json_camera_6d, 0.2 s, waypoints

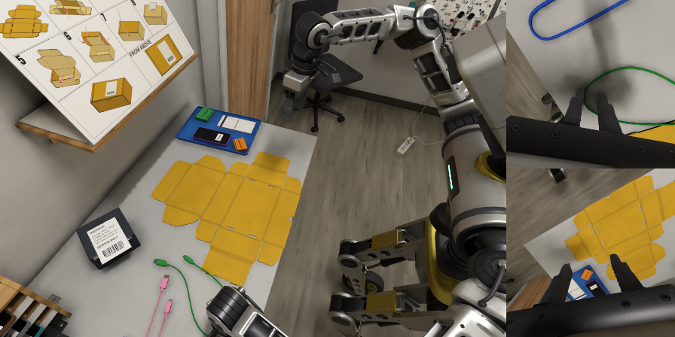R 111 -157 743, -8 66 74, -56 58 -58, 61. L -56 390 652, -5 66 75, -56 -64 52, 22. Base. Camera 770, 5 -66 -75
{"right": {"position": [0.111, -0.157, 0.743], "rotation": [0.822, 0.468, -0.325, -0.563, 0.584, -0.584], "gripper": 0.061}, "left": {"position": [-0.056, 0.390, 0.652], "rotation": [-0.829, 0.394, -0.396, -0.557, -0.644, 0.524], "gripper": 0.022}, "base": [0.000, 0.000, 0.000]}

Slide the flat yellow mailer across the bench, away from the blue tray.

{"right": {"position": [0.088, -0.142, 0.797], "rotation": [0.655, 0.619, -0.434, -0.743, 0.423, -0.519], "gripper": 0.026}, "left": {"position": [-0.057, 0.365, 0.631], "rotation": [-0.828, 0.395, -0.398, -0.558, -0.645, 0.522], "gripper": 0.022}, "base": [0.000, 0.000, 0.000]}
